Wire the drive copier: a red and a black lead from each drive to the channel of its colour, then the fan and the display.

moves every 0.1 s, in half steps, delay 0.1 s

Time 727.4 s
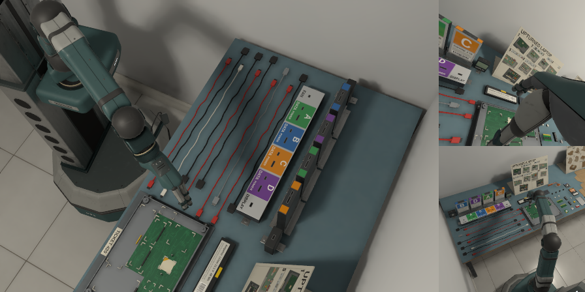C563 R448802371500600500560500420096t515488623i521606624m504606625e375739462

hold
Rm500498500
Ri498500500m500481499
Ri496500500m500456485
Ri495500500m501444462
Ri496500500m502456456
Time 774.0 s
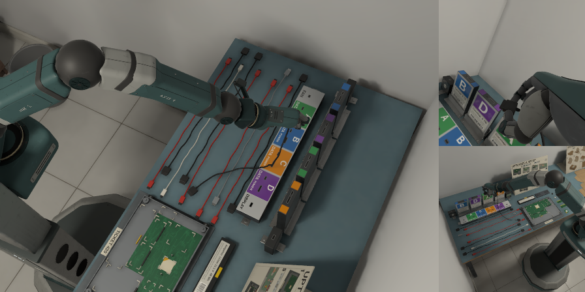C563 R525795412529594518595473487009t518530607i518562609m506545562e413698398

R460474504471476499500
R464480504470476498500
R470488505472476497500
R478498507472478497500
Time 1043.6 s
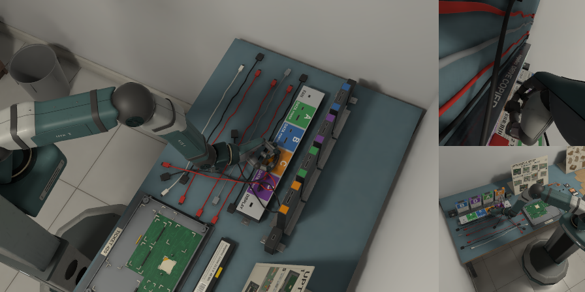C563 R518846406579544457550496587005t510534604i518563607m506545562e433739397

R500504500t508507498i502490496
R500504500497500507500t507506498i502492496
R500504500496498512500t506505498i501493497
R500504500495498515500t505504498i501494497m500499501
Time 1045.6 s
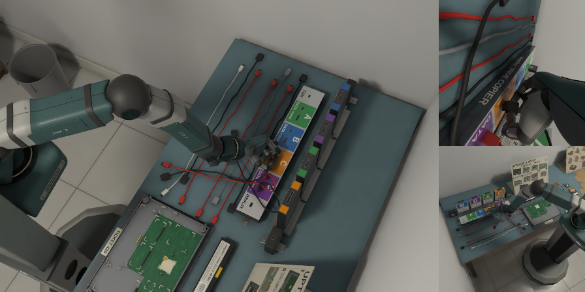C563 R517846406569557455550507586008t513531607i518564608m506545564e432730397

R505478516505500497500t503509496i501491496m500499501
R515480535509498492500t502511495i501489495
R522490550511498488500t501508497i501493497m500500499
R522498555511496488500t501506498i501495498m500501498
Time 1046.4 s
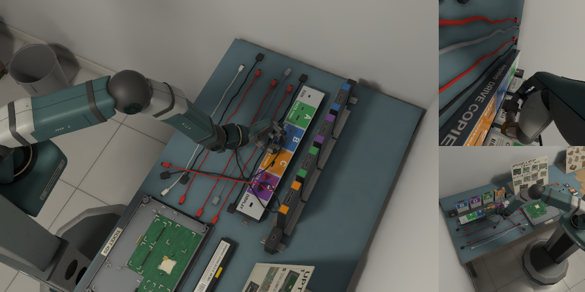C563 R523842420576554463548493588008t515531606i518564608m506545563e431734402

hold
B499500500
B490500500
B476500500
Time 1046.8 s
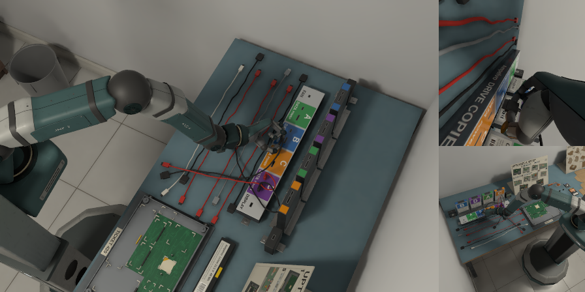C563 R523842419576554463548493588008t515531606i518564608m506545563e431734401

B464500500
B464500500
B474500500
hold
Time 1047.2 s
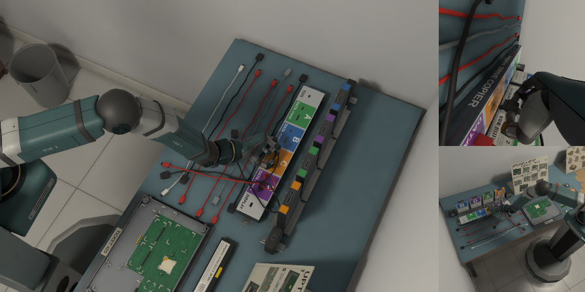C563 R517841405576554463548492588008t515531606i518564608m506545563e426734388

hold
hold
hold
hold
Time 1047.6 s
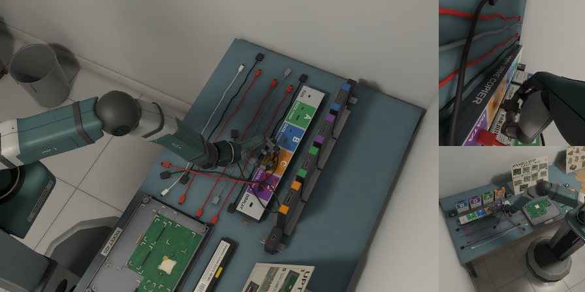C563 R517842406576554463548493588008t515531606i518564608m506545563e426734388

hold
hold
R500512500
R500522500499500503500
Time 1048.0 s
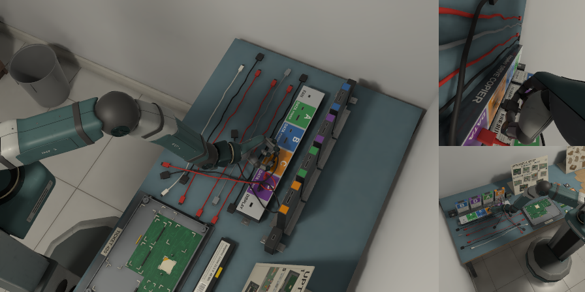C563 R517843406576554463548493588008t515531606i518564608m506545563e426735388

R501518502
R501504502500500500500
hold
hold
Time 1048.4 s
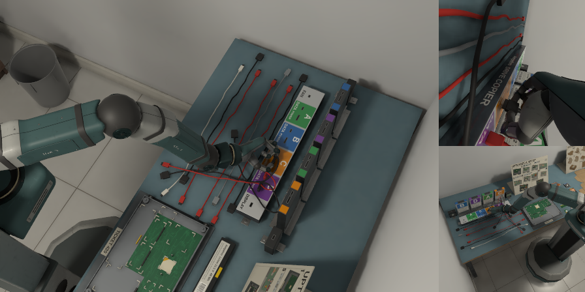C563 R517845406575555463548493588008t515531606i518564608m506545563e426737388

R502500499495498503500
R503500498490496506500t501504499i501495498
R504500495487496506500
R502500496489496505500t502503499i501496498
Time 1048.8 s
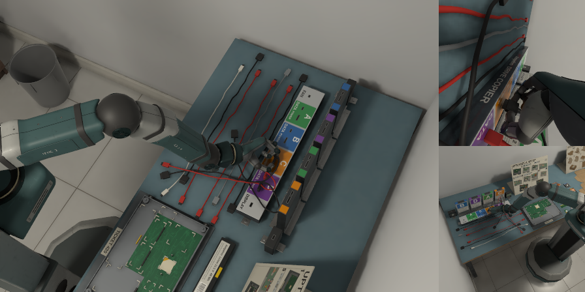C563 R518845405574555461546500589008t515531606i518564608m506545563e426736388

R502502499m500500501
R501504502
Ri500497499m500499502
R500504500
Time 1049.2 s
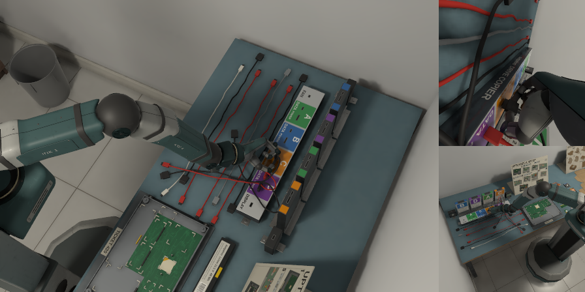C563 R518845405574554461545503589009t516530606i518564608m506545564e426736388

R498504501
R497502502i501496498
R495502503t501504498i501495498
R495502503500500500500t500505498m500501499
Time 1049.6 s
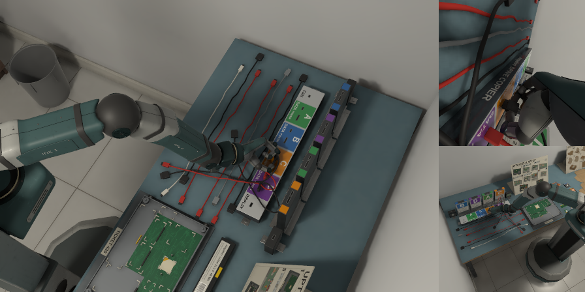C563 R518846405574554461545503589008t515531606i518564608m506544565e426736388

Ri501494498m500501498
Rt501506498
R498502501t501506498i501494497
hold
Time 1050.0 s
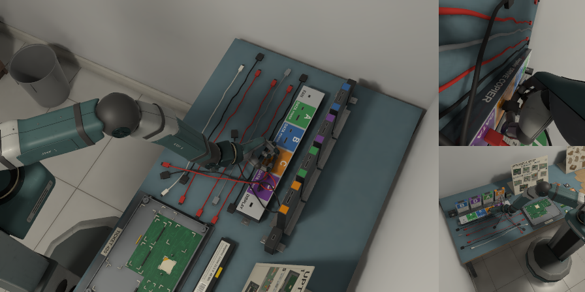C563 R517846406574555461545503589008t514531606i518564608m506545563e426736388

Rt501507497i501492497
Rt502512494i502488494m500500501
R500504500t502516492i502485492
R500504500502500499500m501500500
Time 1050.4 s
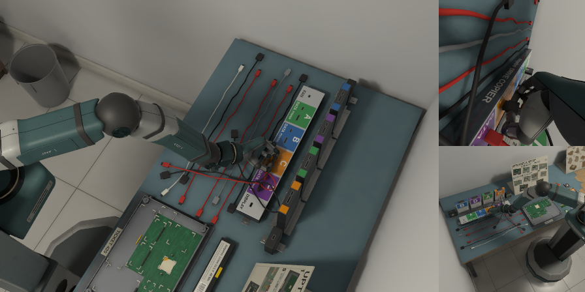C563 R517846406574555461545502589008t513531606i518563608m506545564e426736388

R500504500503502498500m500500499
R500504500505502497500
R500506500507502496500
R500506500505502497500
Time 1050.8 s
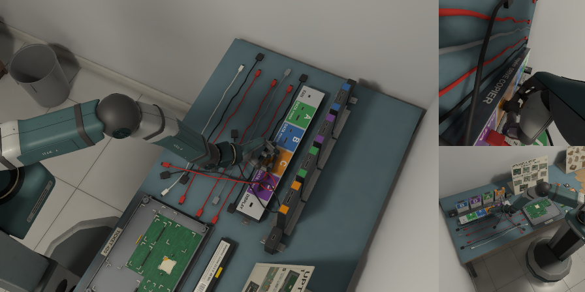C563 R517846406575554462546498589008t512531606i518563607m506545563e426737388

R500508500503502498500
hold
hold
R499506503500500504500
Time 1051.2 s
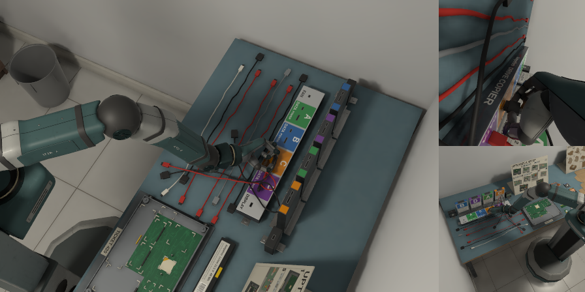C563 R517846406575554462547496588007t512532606i518563607m506545563e426738388

R499504503501502509500
R499502503502502511500
R500502504500502512500
R500504504
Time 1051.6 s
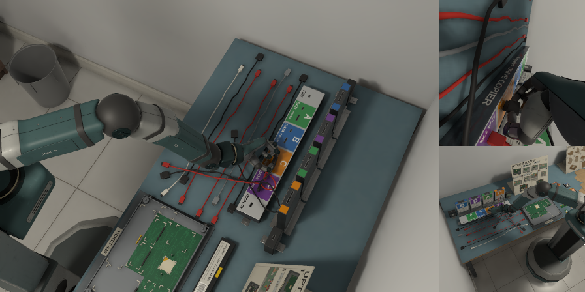C563 R517846406571560462548499588007t512531606i518563607m506545563e426736388

hold
R500506504
hold
hold
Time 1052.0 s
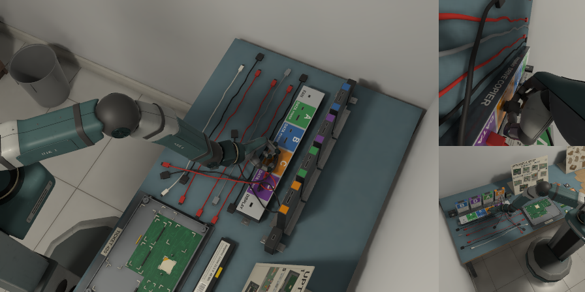C563 R517846406570560462548499588007t511531606i518563607m506545563e426736388

hold
hold
R501488502
R500470500
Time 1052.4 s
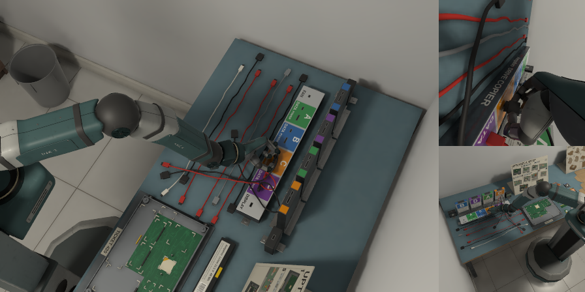C563 R517846406570560462548499588007t512531606i518563607m506545563e426735388

R503456501507504503500t504514493i503487494
R502458503516510507500t502509495i502491496m500500499
R505474509522514510500t502507497i501493498
R505494511527516514500i500494498
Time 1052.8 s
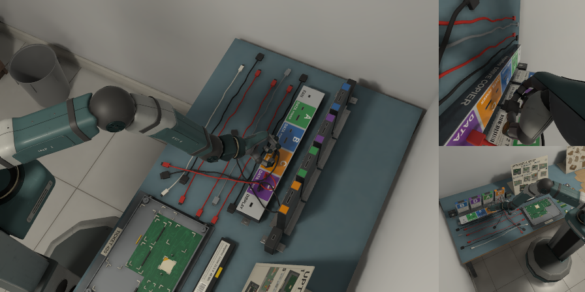C563 R518838407565567464553493584007t513531606i519563607m506545562e425728388

R504504514530518514500
R504506514530518514500i501493497
R504506514530518514500
R504508514530520514500
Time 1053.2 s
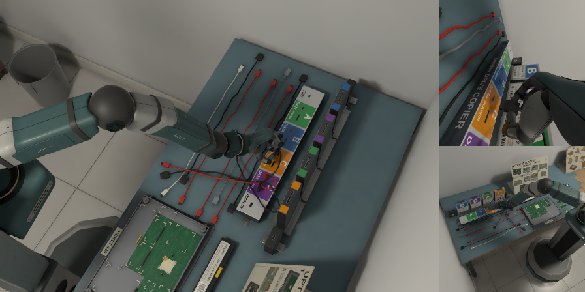C563 R518840410553580472566482573008t513531606i518564608m506545562e425728388

R502506515529520513500
R502506515527520514500
R505504516527520514500
R505504516527520514500
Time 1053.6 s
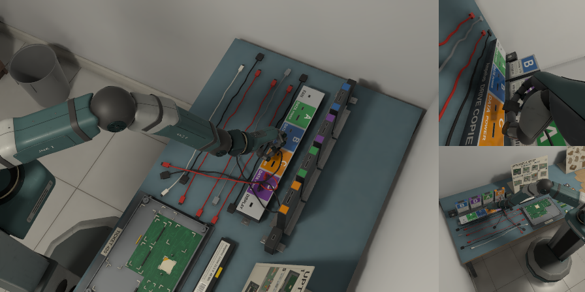C563 R519842414541590483578475558008t513531606i518564608m506545562e425730389

R505502516529522513500
R504502514527522514500
R504502514527522514500
R504502514527522514500
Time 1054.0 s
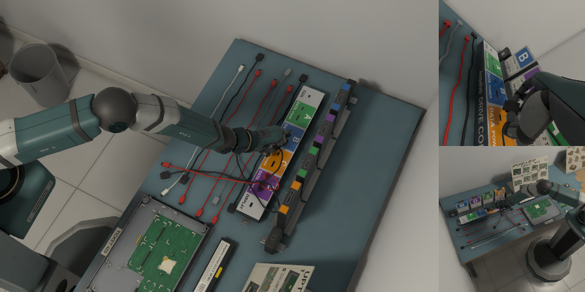C563 R519842417530595497588474539008t513531606i518564608m506545562e425732389

R505500516527522514500
R504498514527522514500
R506498513526522512500
R507498512526524512500
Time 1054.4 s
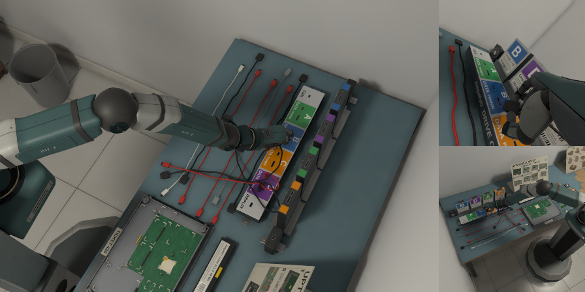C563 R520842421521597512596477518008t513531606i518564608m506545562e425733390

R507498512526524515500
R507498512526524515500
R507496512525524513500
R506496510525524513500
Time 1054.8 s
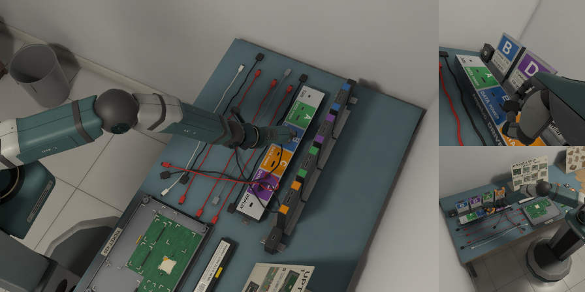C563 R521842424514595528599486497008t513531606i518564608m506545562e425735390

R506496510525524513500
R506496510525526513500
R508498509525526513500
R508502509523526511500
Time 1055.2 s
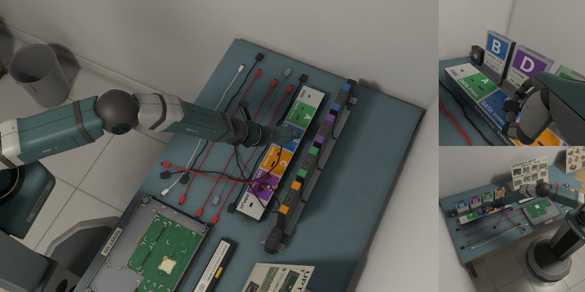C563 R523841427512590542597498477008t513531606i518564608m506545562e425736390

R507516507521524511500
R508530505518520510500
R504540502
R500542500503504501500
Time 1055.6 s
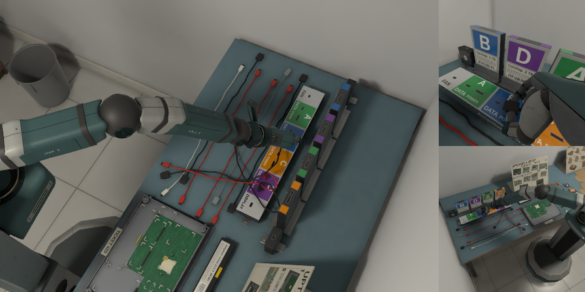C563 R524846429512585551593508464008t513531606i518564608m506545562e426743391

R500528500
hold
Rt502508496i502492497m500500501
Rt502510495i502491496
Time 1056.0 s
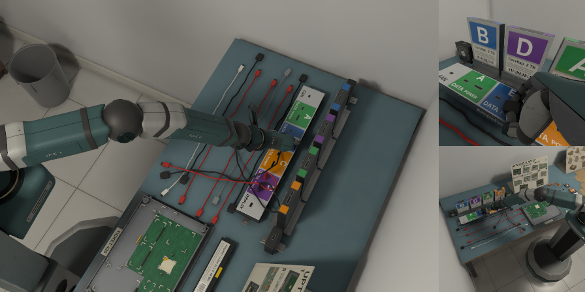C563 R524849429513585552593508464008t513531606i518563607m506545562e426747391

Rt502511495i502489496
R500500500500500500500t502513494i502488495
hold
hold
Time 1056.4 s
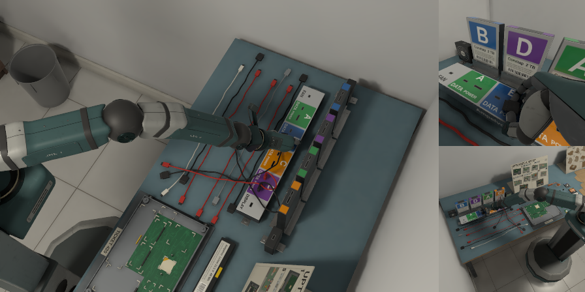C563 R524849429513585552593508464008t513531606i520563608m506545563e426746391

hold
Rt502511495i500490495
R500502500t501505498i500496498
R498504501t500499500i500501500
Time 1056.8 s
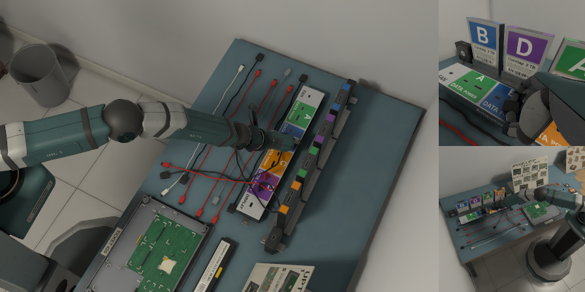C563 R524849429513585552593508464008t513531606i519563608m506545563e426746391

Rt500497500i501503500
Rt499495500i500504500
Rt501493502i499506500m500499504
Rt503493501m500499506
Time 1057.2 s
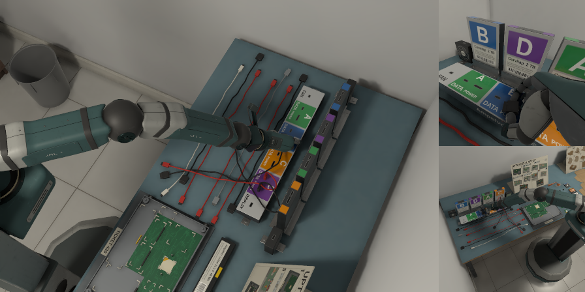C563 R524849429513585552593508464013t513527606i520567607m506545563e426746391

Rt504494501i498505500m500500506
Rt504496500i498504501m500500506
Rt501500500i497503501m500500505
Rt500502500i497503501m500499505
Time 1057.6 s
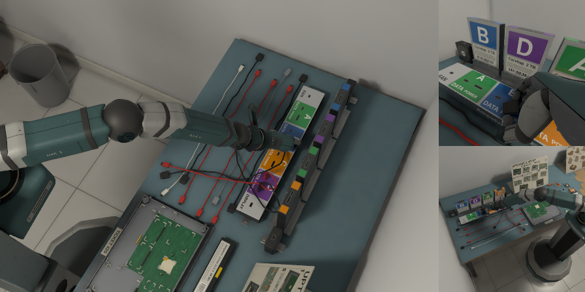C563 R524849429513585552593508464020t517522607i518570607m506544571e426746391

R500504500499500503500i497502501
Ri497502501
hold
hold
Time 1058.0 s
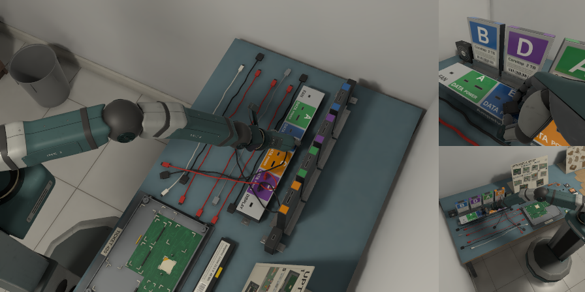C563 R524849429513585551593508464018t517524607i517570607m506543574e426746391

Ri498501502
Ri498502502
R498494501498498501500
R498482501493492500500i498502501
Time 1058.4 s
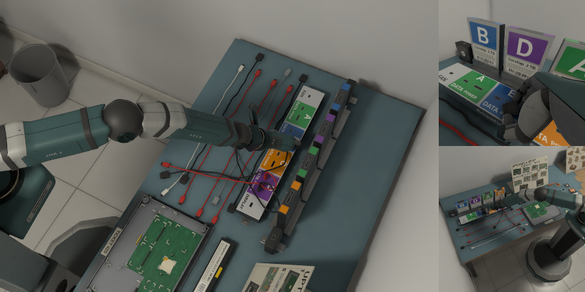C563 R524849429512585551593508464018t517524607i517571608m506543574e426746391

R503478501486484500500
R503482501478478499500i500499499
R503488501476474499500i500498499
R503492498476474499500
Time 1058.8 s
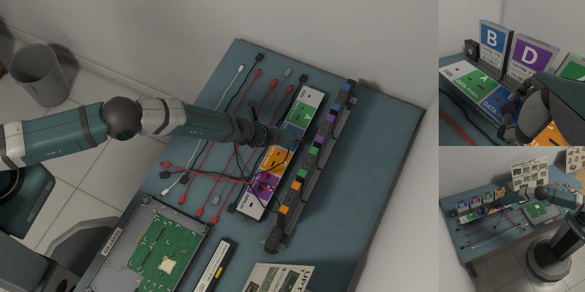C563 R524845428506591540597503478018t517524607i517571608m506543574e426743391

R503492498476474499500
R502492496476472499500
R501492497476472499500
R502494496477472500500
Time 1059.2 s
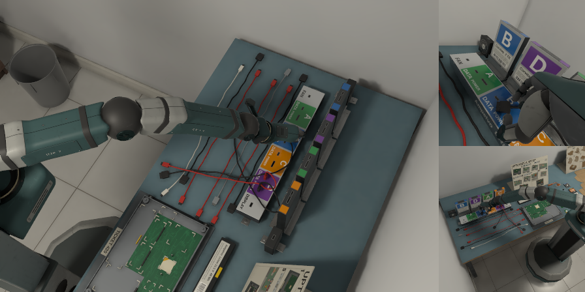C563 R525844427500597524600500498018t517524607i517570608m506543574e426744391

R502492496478472499500
R502490496478472499500
R501492497486482500500
hold
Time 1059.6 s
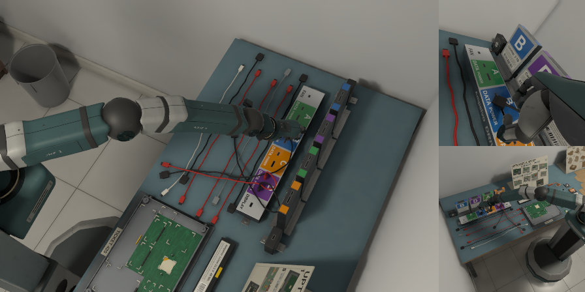C563 R525842425498600509599501516018t517524607i517570608m506543574e426745391

hold
R516512514500498500500
R526526526499496498500
R518534522
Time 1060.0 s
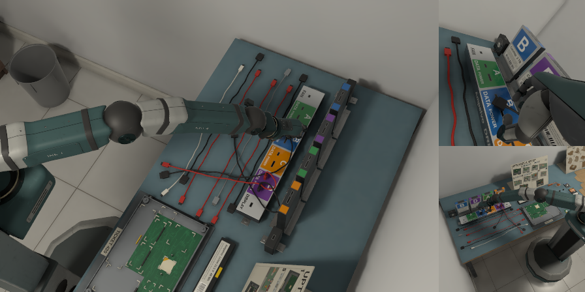C563 R528845428498600508598501518018t517524607i517570608m506543574e425755391

R504530510502500499500
R499516503
R501506502
hold
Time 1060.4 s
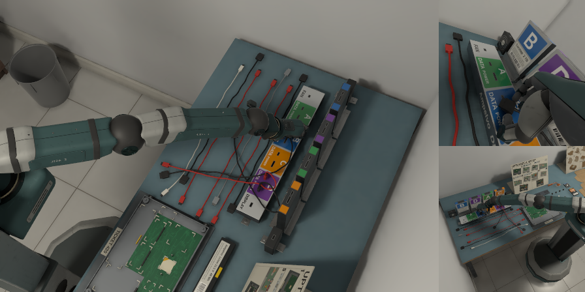C563 R528849429498600509598500518018t517524607i517570608m506543574e423766391

Rt501504500i501495500
hold
Ri501495500
Rt500503500i500495500
